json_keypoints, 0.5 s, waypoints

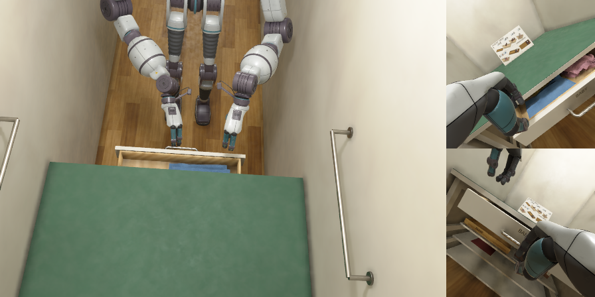R 611 -44 703, 50 9 -86, 85 14 51, 15, tips 21 41 153, 30 75 155, 6 76 155. L 678 173 866, 18 -2 -98, -98 12 -18, 36, tips 21 -30 153, 30 -86 155, 6 -86 155. Base. Camera 1506 -3 2385, -46 9 -88, -2 99 11
{"right": {"points": [550.6, -54.8, 806.3, 596.2, -46.9, 694.2, 625.5, -42.1, 711.7], "thumb": [21.3, 40.7, 153.0], "index": [29.6, 75.4, 154.6], "middle": [5.8, 75.8, 154.6]}, "left": {"points": [657.1, 175.1, 984.2, 651.0, 176.1, 861.2, 705.4, 169.2, 871.1], "thumb": [21.3, -30.2, 153.1], "index": [29.9, -86.4, 154.9], "middle": [5.8, -86.2, 154.5]}, "base": [0.0, 0.0, 0.000]}

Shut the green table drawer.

{"right": {"points": [606.4, -54.9, 805.4, 650.4, -47.1, 692.5, 681.7, -41.9, 711.0], "index": [29.7, 75.9, 154.6], "middle": [5.7, 80.7, 156.1]}, "left": {"points": [657.1, 175.3, 983.0, 650.9, 176.0, 860.0, 705.2, 169.2, 869.8], "thumb": [21.2, -30.2, 153.2], "index": [29.7, -87.0, 154.9], "middle": [5.8, -86.9, 154.6]}, "base": [0.1, 0.0, 0.000]}
